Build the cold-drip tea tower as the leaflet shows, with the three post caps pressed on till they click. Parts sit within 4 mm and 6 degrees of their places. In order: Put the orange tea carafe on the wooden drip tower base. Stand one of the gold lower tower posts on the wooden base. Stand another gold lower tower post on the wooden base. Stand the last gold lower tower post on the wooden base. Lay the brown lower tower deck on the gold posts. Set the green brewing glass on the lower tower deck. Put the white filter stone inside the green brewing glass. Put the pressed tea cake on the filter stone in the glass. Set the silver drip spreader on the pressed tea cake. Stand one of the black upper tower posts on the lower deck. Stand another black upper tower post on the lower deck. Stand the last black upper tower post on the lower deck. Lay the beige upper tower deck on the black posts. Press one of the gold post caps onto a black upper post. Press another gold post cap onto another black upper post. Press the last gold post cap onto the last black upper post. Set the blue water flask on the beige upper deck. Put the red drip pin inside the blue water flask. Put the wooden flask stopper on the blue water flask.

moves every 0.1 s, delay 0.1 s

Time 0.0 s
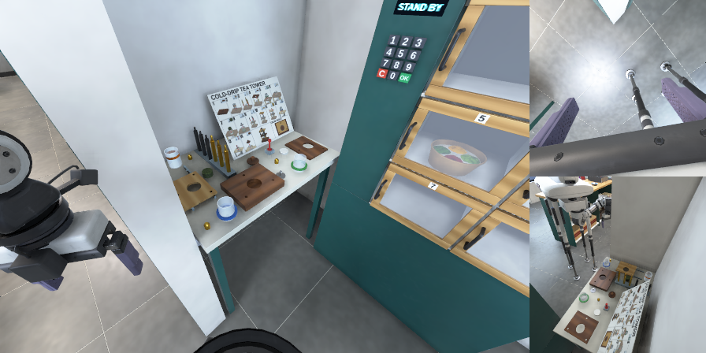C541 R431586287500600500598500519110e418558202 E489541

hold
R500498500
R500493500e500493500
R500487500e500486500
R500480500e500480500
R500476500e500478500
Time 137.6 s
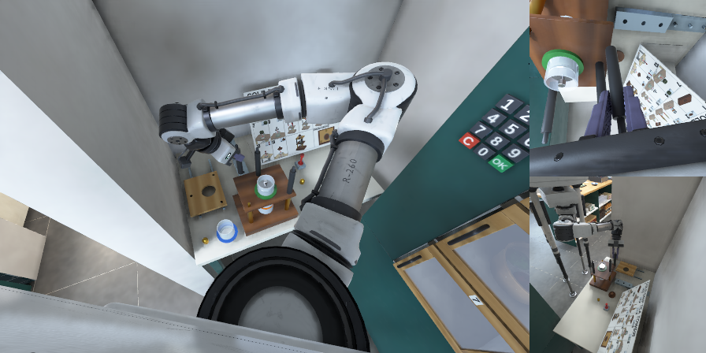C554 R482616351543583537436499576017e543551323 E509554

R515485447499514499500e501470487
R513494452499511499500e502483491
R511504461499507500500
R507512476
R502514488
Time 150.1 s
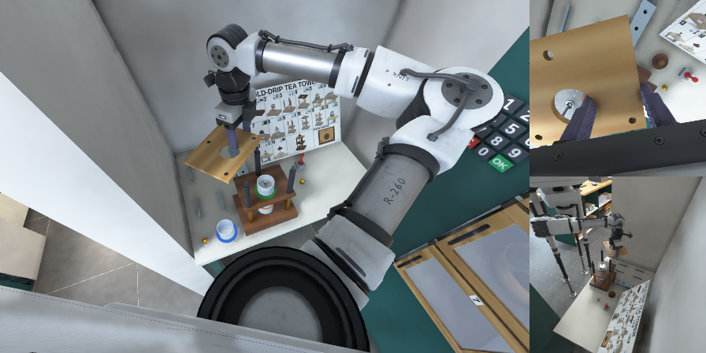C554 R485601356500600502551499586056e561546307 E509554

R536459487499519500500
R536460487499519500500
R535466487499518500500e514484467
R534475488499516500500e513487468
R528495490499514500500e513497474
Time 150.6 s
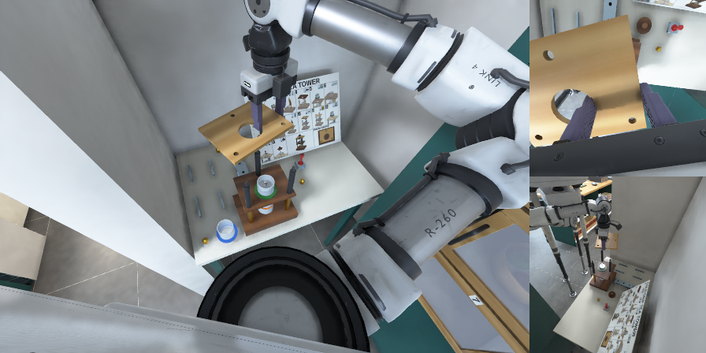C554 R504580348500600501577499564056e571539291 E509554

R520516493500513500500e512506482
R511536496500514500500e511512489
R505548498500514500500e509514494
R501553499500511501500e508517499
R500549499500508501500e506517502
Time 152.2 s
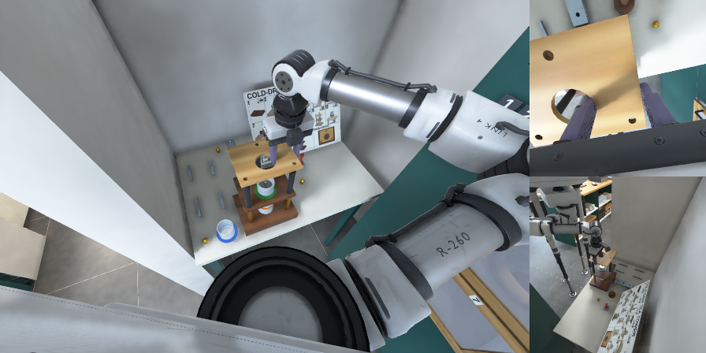C554 R514610344500600501594499535056e579549283 E509554

R500506499
R500508500
R500509500
R500508500
R500506500
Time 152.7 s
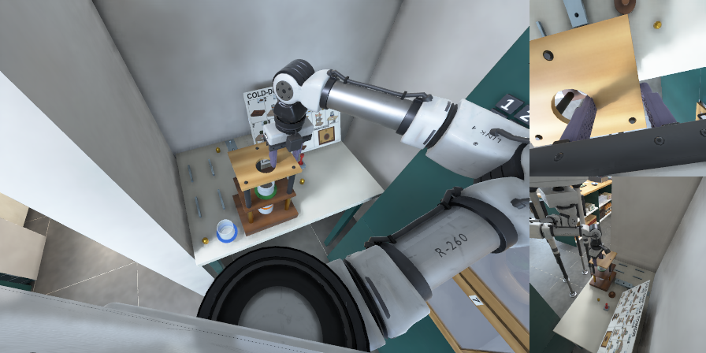C554 R514614344500600501594500535056e580552283 E509554

R499504500
hold
R500500500
hold
hold
R500501500500500500514
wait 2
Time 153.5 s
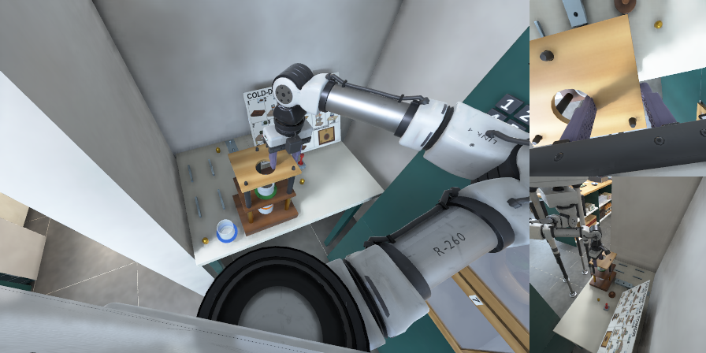C554 R514615344500600501594500535056e580552284 E509554

hold
R500500500
hold
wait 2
R500497500e499495499
R500492500
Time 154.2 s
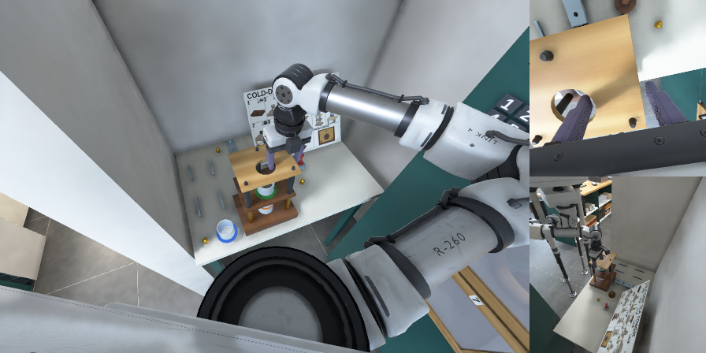C554 R514615344500600501594500535070e580553284 E509554

R500486500
R500481500500500500472
R499473502
R496468504e493484502
R490471510
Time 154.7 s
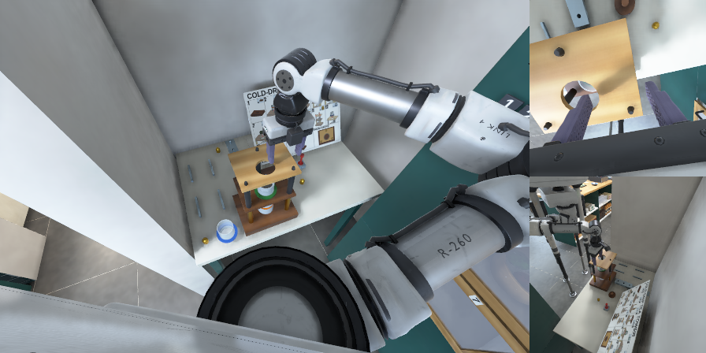C554 R514607345500600501594500535065e579549283 E509554

R484480517501500500500
R477497525
R471512530502500501500
R468523533503500501500e479508536
R469528533503500501500e479510534
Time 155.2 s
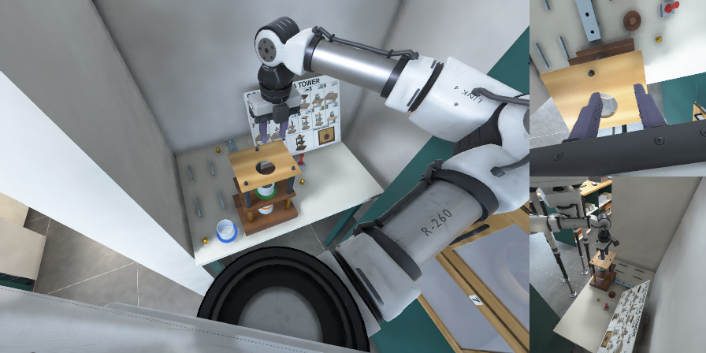C554 R504600355499600503594500535042e572545294 E509554

R469529533503500501500e478513533
R468530533504500502500e477516532
R468530533e475517531
R469530532503500501500e473517530
R469531532504500501500e473520528
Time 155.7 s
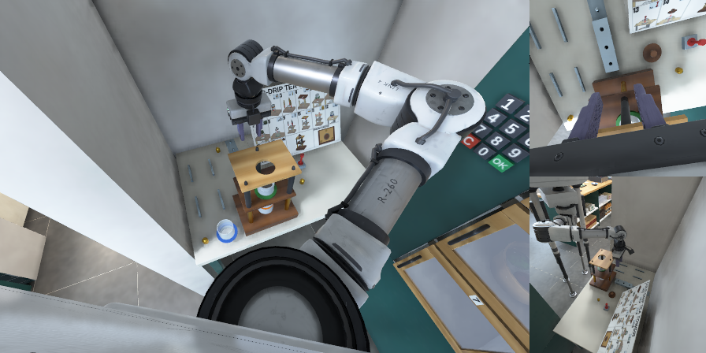C554 R488615373498600508594499535042e559552312 E509554

R468531533504500501500e473520525
R469530533504500502500e469520525
R469530533e467519523
R469530533503500501500
R468531533504500501500
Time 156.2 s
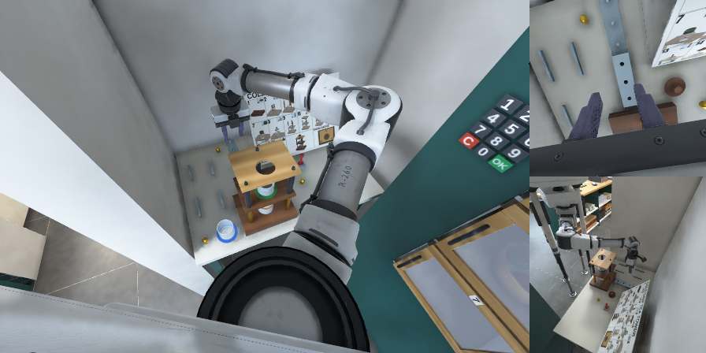C554 R472631390496599513594499535042e543562327 E509554

R468531532504500501500
R469531532504500501500
R470533532503500502500e459523513
R472536530503500502500
R477538525
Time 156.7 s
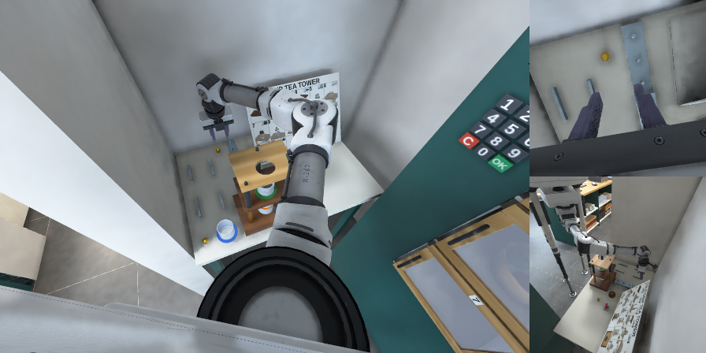C554 R456647408494598518594499535042e522575336 E509554

R483539519
R490531512502500500500
R496521505
R500510502
hold
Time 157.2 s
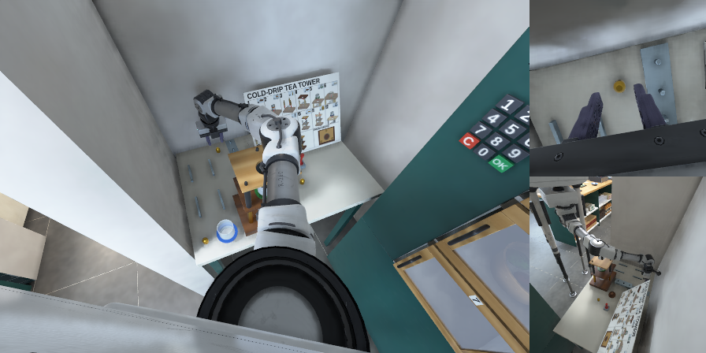C554 R448664416494598520593498536042e508586337 E509554

hold
hold
R500500500e497491502
R499500499e494481503
R499500499e493476502
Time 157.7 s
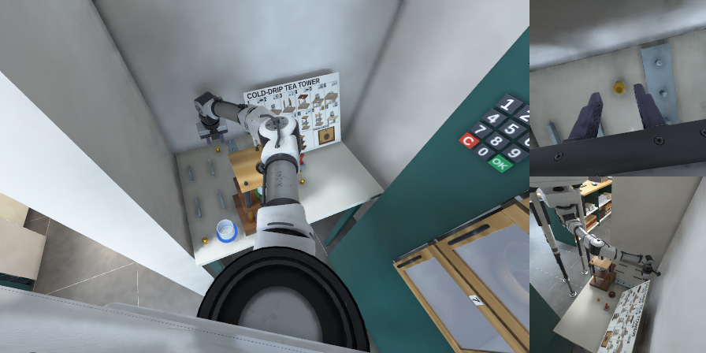C554 R448664416494598521593498536042e507585337 E509554

Re491477502
R501501500
R500501499499500500500
hold
Re474465499
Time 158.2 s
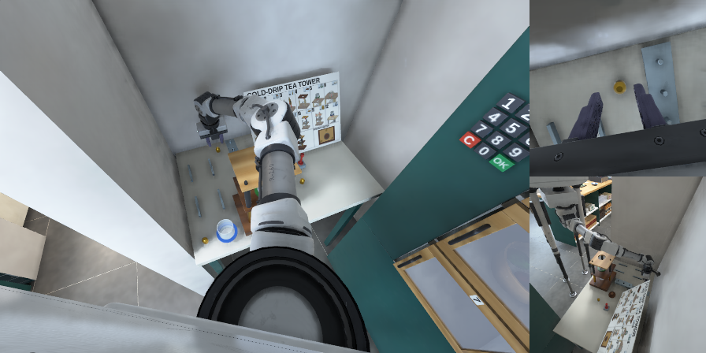C554 R448664416494598521594498535042e504577338 E509554

R500501500e468457497
R502496503e473467497
R502499501500501500500e485485497
R501501500e491494499
hold
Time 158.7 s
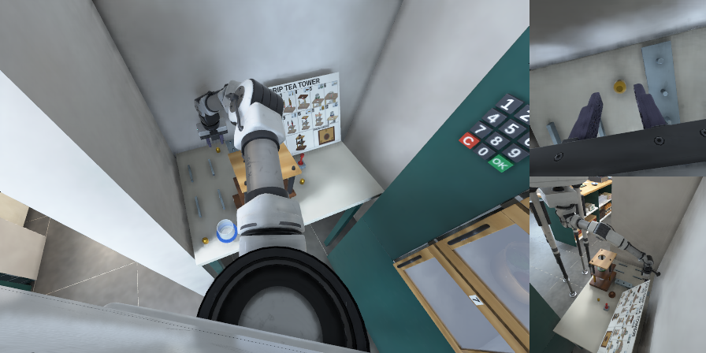C554 R448664417494598521594498535042e494565337 E509554

hold
hold
hold
R500504500
R500509500
R500515501e504516501
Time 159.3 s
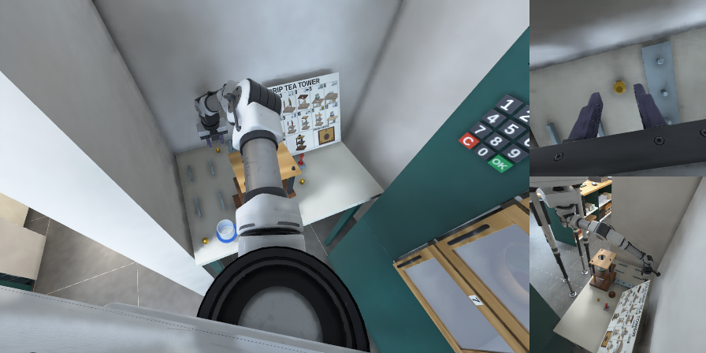C554 R448665417494598521594498535042e493565337 E509554

R500518502e506521501
R501518502e505519503
R500515501501500501500e503514501
R500511500e502510501
R500507500e501507501
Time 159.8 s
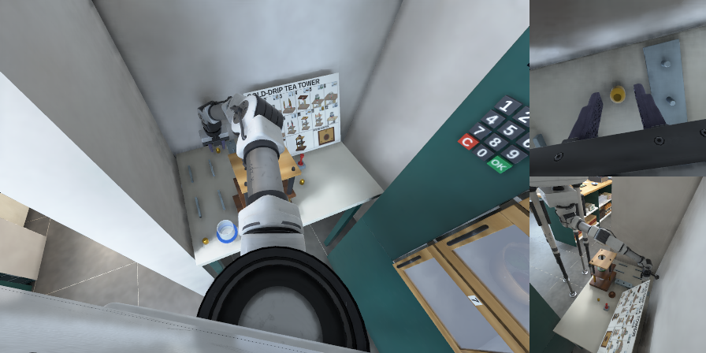C554 R448674417493598521594499535042e494574338 E509554

R500503500e501504501
R500501500e501502500
hold
R500500500500500500460
R500500500500500500460
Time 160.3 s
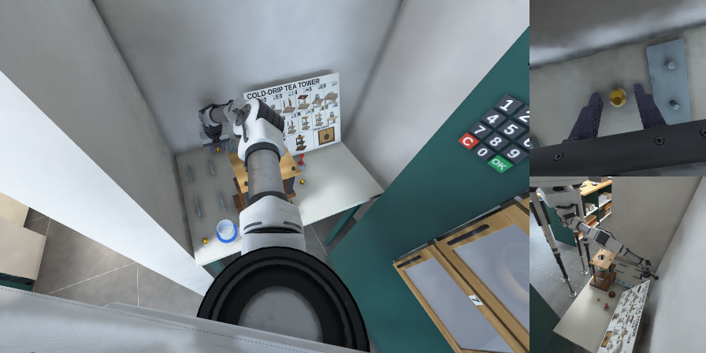C554 R448675417493597522594499535042e495576338 E509554

R500500500500500500460
R500500500500500500466
hold
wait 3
R500498500
R500496500e504501501
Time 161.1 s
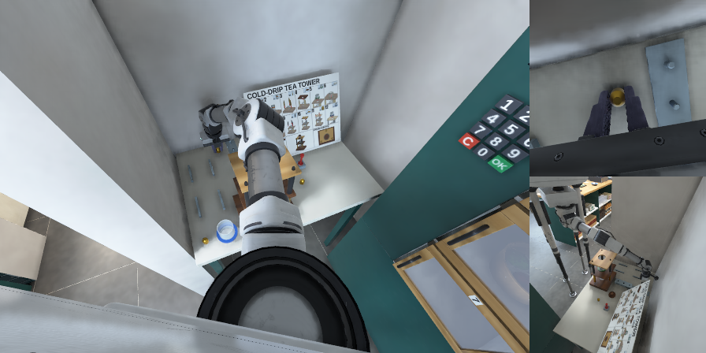C554 R448675417493597522594499535019e495576338 E509554

R500493500e506500501
R500490500e506498501
R501481498e512490500
R504472494500498500500e522485500
R511462488500494500500e534476498
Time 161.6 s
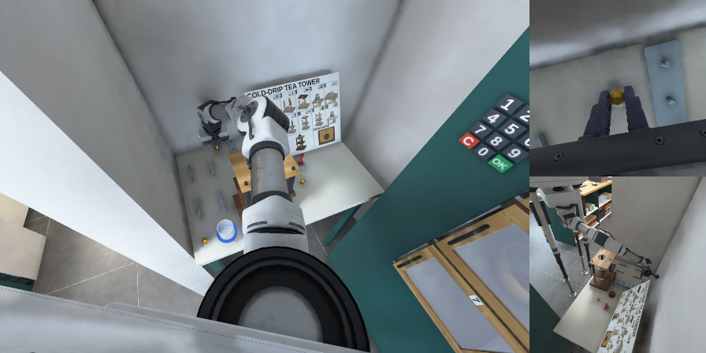C554 R448671417493597521594499535019e499574338 E509554

R516458480500489500500e540468495
R521457474499485500500e542461490
R523460470499483500500
R525462467499482500500
R526464466499482500500e547478481
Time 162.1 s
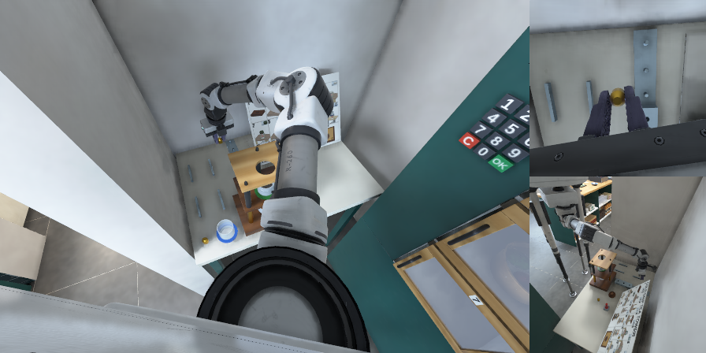C554 R457650406489597520585498553019e519556334 E509554

R526464467499481500500e547484479
R526464467499481500500e548492477
R526463467499481500500e547498476
R527464467499482500500e545501474
R527464467499482500500e539497473
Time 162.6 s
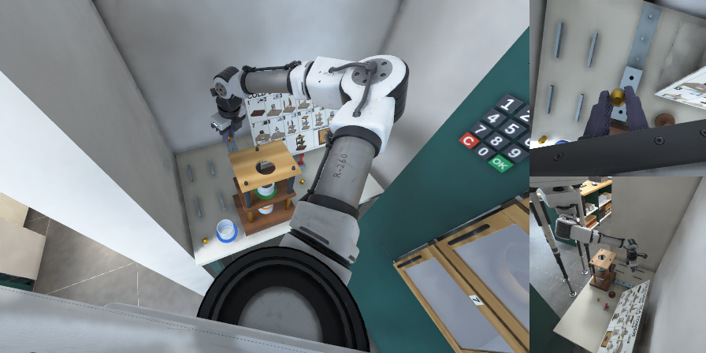C554 R470631388484598515562498578019e544548322 E509554

R527464466499482500500e537502473
R526464466499481500500e534501472
R527465466499481500500
R527466466499482500500
R526469466499484500500
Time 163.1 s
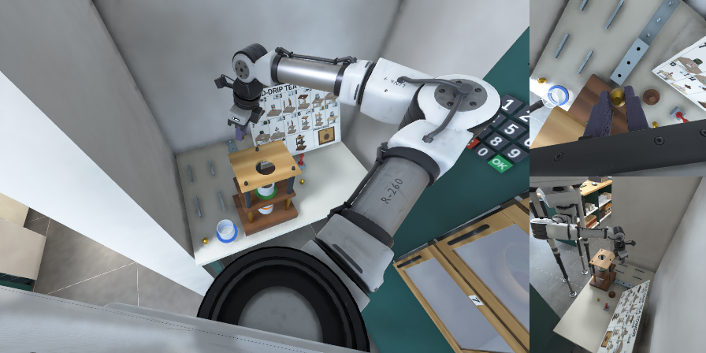C554 R483612370481598509534498594019e563547307 E509554

R524480470499489500500e520495471
R520493476499494500500e516497475
R512505485
R505511492
R501509497
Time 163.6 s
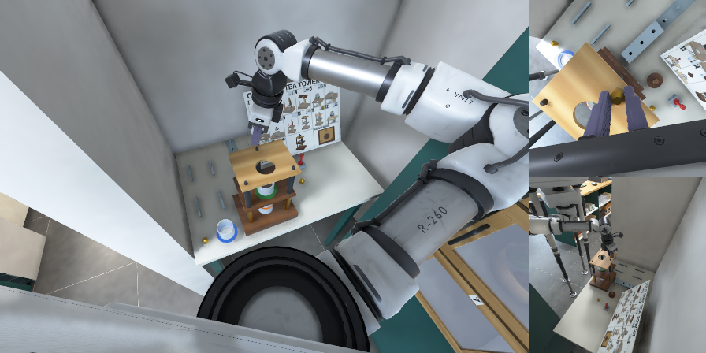C554 R494603356480598505517499598019e572546293 E509554

hold
hold
hold
R500503501
R500506501
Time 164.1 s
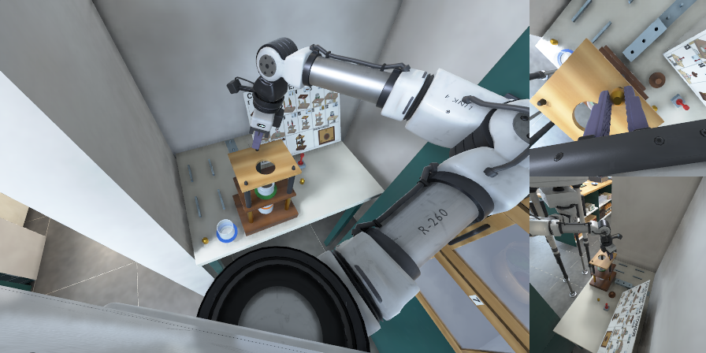C554 R494606355480598504517499598019e573547293 E509554

R500507501
R500506500
R499506500
R499507500
R500506500
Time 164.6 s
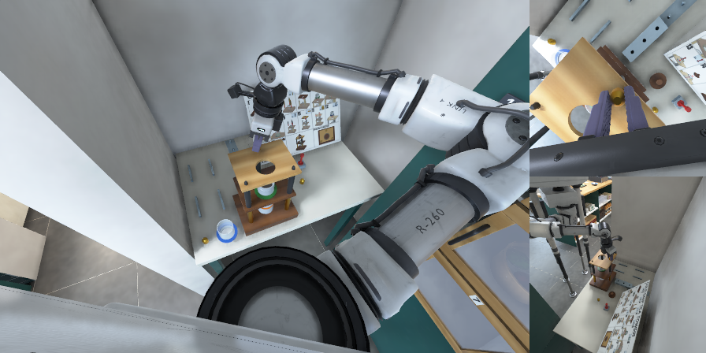C554 R494609355480598504517499599019e573549294 E509554

R501504500
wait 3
R500501500
hold
R500502500
R500503500
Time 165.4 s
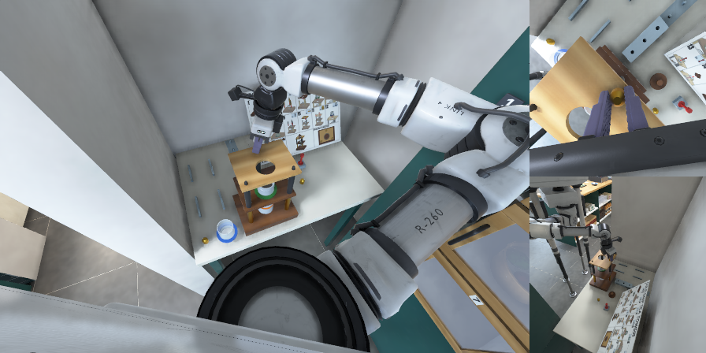C554 R494611355480598504517499598019e574549294 E509554

R500504500
R500505500
hold
hold
R500503500
R500501500
R500500500e500496499
R500498500
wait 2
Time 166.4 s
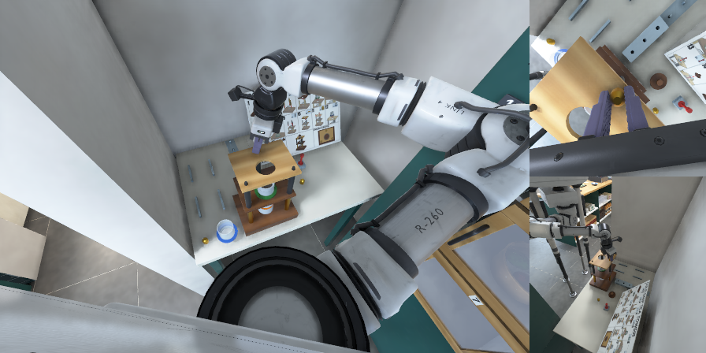C554 R494611355480598504517499598019e573549294 E509554

hold
hold
R500502500
R500505500
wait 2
R500502500
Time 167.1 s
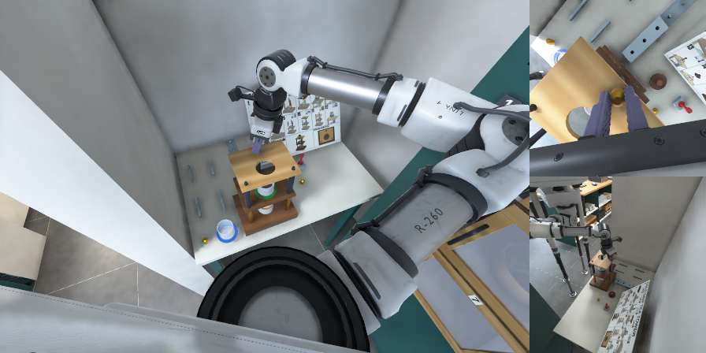C554 R494611355480598504517499598019e573549294 E509554

R500501500500500500514
R500501500500500500513
hold
hold
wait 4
R500497500
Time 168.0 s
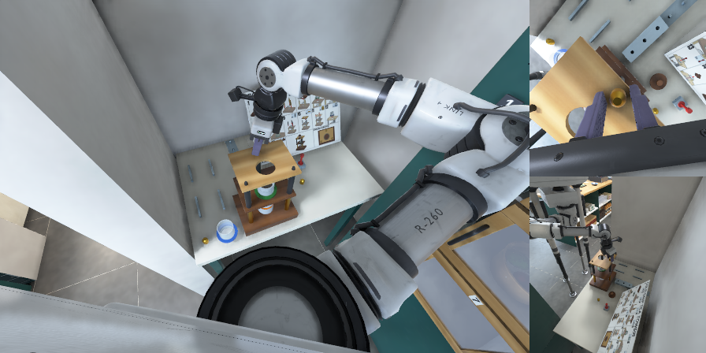C554 R494611355480598504517499598032e574549294 E509554

R500495500
R500491500
R500488500
R500484500
R499481499500500500510
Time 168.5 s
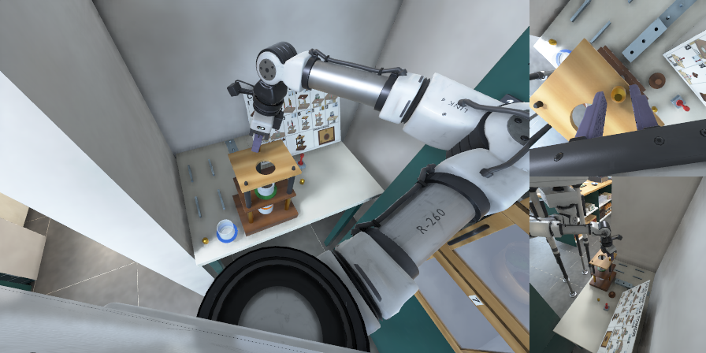C554 R494607355480598504517499598032e573548294 E509554

R496479496
R491479490500499500500e498502503
R482489481500497500500
R473503473500496499500
R468514468500494499500
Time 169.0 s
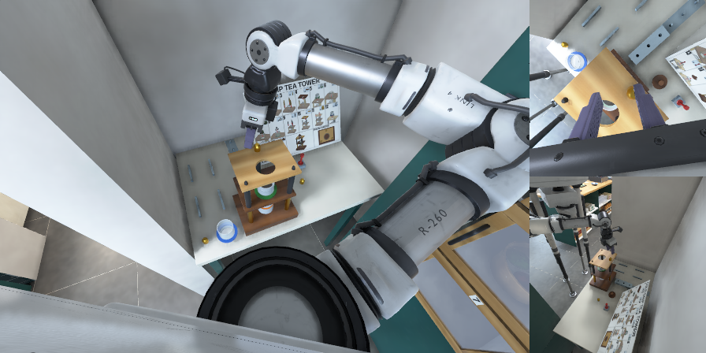C554 R488598349480598504515499599042e573547294 E509554

R466520466500492499500e490499514
R466524465499491499500e487499517
R467525465499491499500e484500520
R467525466500491499500e481502523
R467524466500491499500e477500525
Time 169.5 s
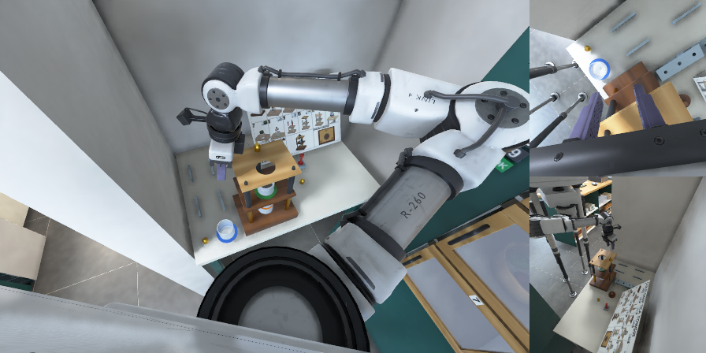C554 R470610332482598501500499600042e567547302 E509554

R467525466500490499500e473501527
R468528467500490499500e469503529
R471533471500491499500e468508530
R475538475500492499500e467512529
R481544481500491499500e470517526
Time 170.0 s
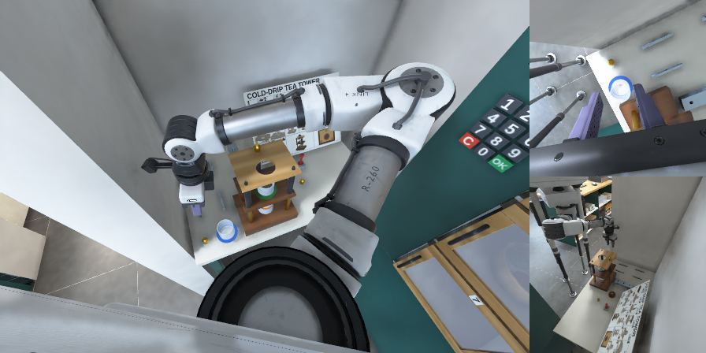C554 R453626315485599498483499599042e552548317 E509554

R487548487500491499500e474521522
R493551493500491500500e480526517
R497551497500492500500e486529514
R499550499500494500500e488530511
R499546500501496499500
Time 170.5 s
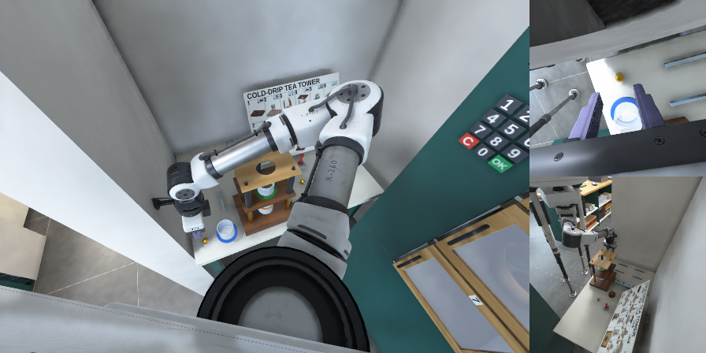C554 R448652310486599496468500595042e539561328 E509554

R499534500501498500500
R500521500500499500500
R501510500
hold
hold
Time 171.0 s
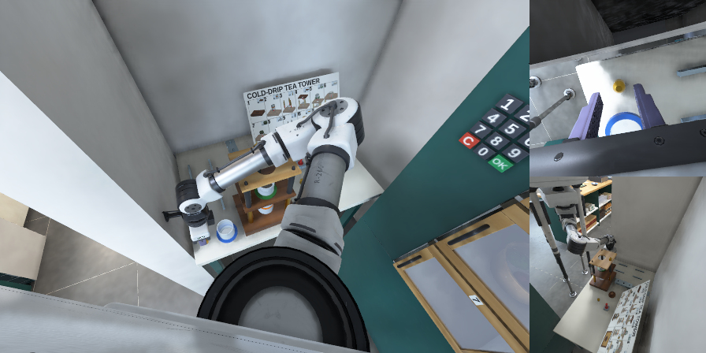C554 R448665310487599496465500594042e535571331 E509554

hold
Re494490501
Re487473503
R500500499e479462503
Re475461501
Re474463499
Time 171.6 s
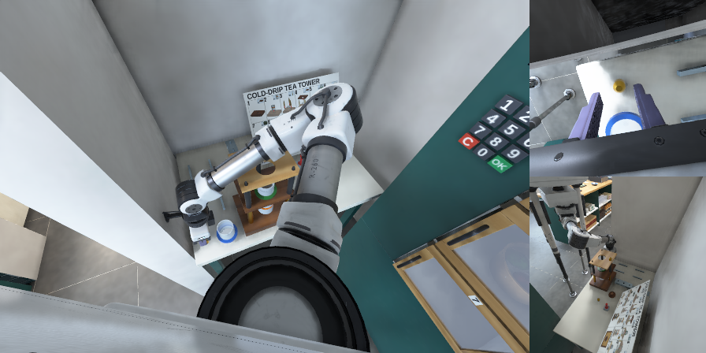C554 R448666310487599496465499594042e530562332 E509554

R500500500e472464497
Re471466496
Re474473495
R500500500
hold
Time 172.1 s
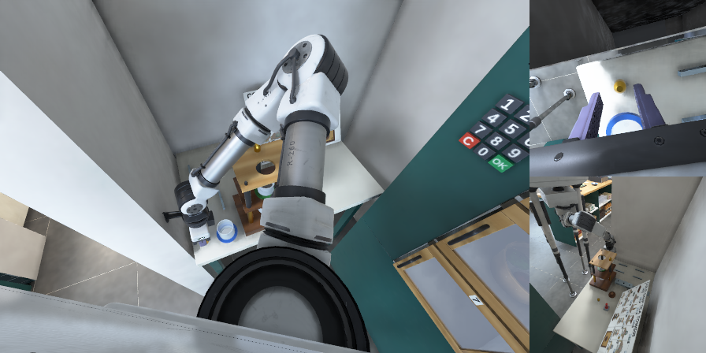C554 R448665310487599496465499594042e516543331 E509554

hold
R500504500
R500509501e504515505
R500515501e510527508
R500519502e513534508
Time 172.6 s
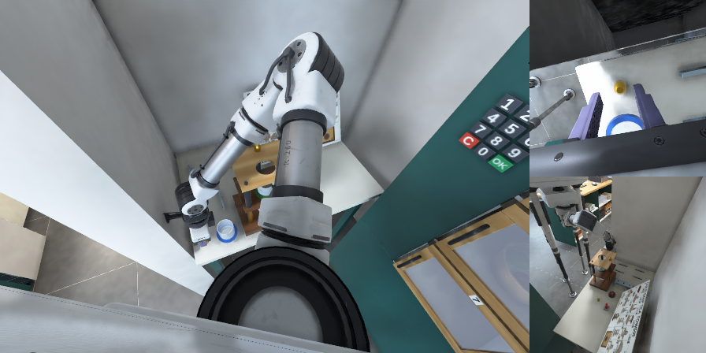C554 R448667311487599496465499594042e516545331 E509554

R499519502e513533507
R499516501e508526505
R500511500e503514503
R500508500
hold
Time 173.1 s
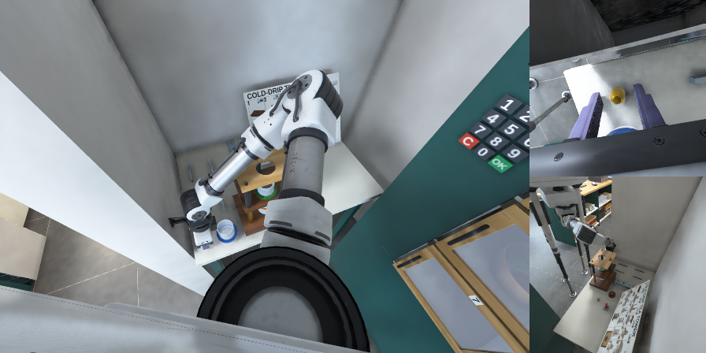C554 R448676311487599496465500594042e520560334 E509554

hold
hold
R500500500500500500460
R500500500500500500460
R500500500500500500460
hold
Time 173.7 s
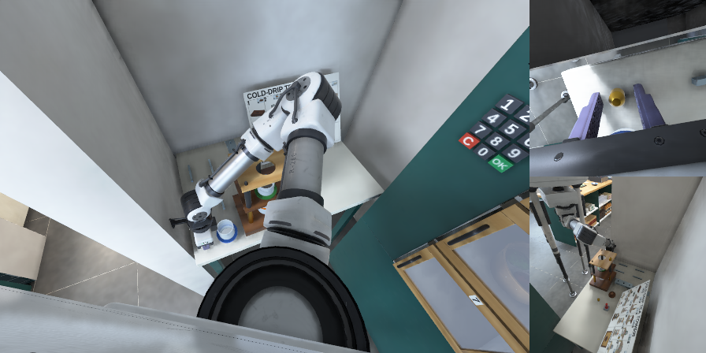C554 R448677311487599496465499594038e520560335 E509554

R500500500500500500469
hold
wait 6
R500498500
R500496500
R501493500
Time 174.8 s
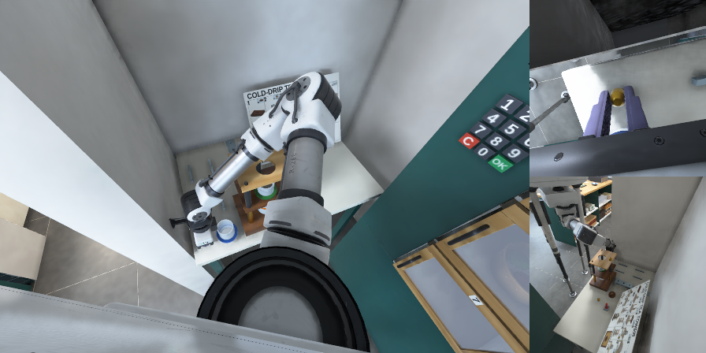C554 R448677311487599496465499594019e520560335 E509554

R500490500
R500482500e512495496
R500473500e518491494
R501461499e522487490
R501452500e522482487
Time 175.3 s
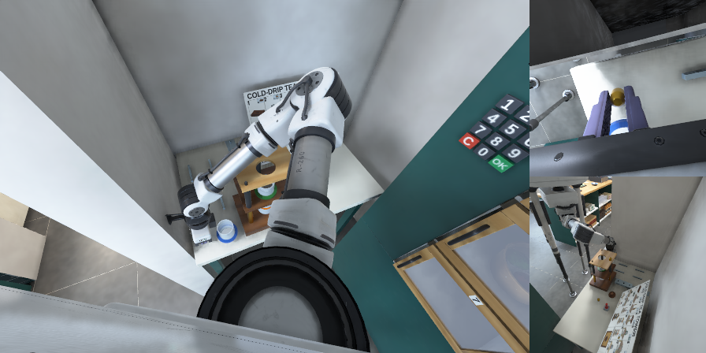C554 R448668311487599496465499594019e525557333 E509554

R501448500e525485486
R501448500e526490487
R502448500e527500488
R504448501e524495486
R510450504e527497484
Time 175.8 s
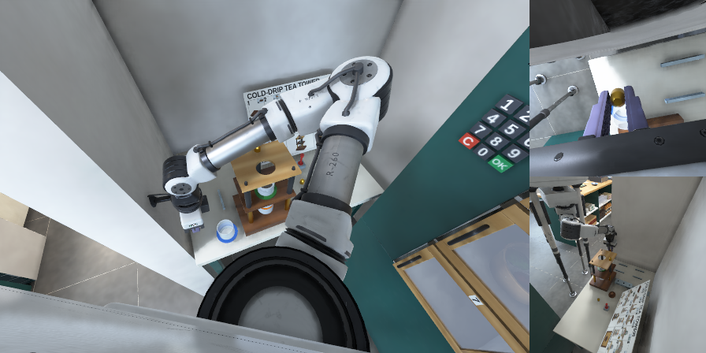C554 R448642311487599496465499594019e538550326 E509554

R516452507e531501482
R525457510500500500500
R533463513
R539470515
R542474517
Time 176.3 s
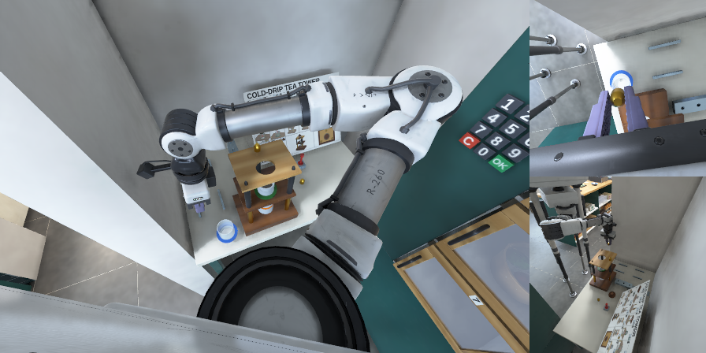C554 R459617314487599496465499594019e556548314 E509554

R544477518e536503462
R545478518e531503462
R545479518e528504463
R545479518e523506466
R545479518e519505469
